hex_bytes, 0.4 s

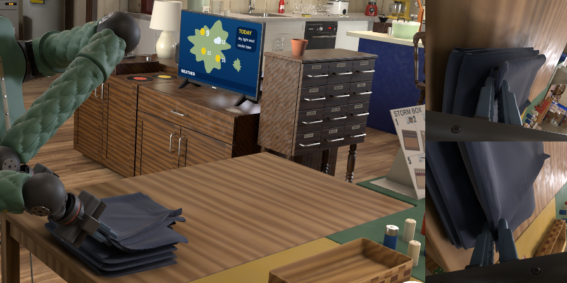R -190 614 1352, 58 64 51, 48 -77 42, 8. L -330 614 1517, 58 64 50, 49 -77 42, 7. Base. Camera 694, 2 27 96, 100 -7 0

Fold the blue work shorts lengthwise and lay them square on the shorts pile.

80773D7BA800800800F0980973B7D0800800800F1A800800800
